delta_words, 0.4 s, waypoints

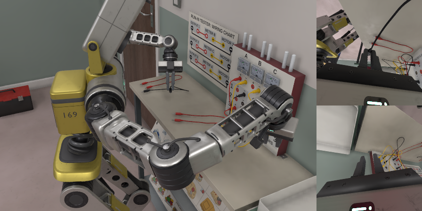R 321 564 720, 24 88 40, -86 0 50, 23. L 47 681 1268, -1 82 -57, 100 0 -1, 10. Base. Camera 798, -1 52 85, 100 1 0

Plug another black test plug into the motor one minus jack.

R right 0 L right 47 up 44 near 85 ccw 31 close 10
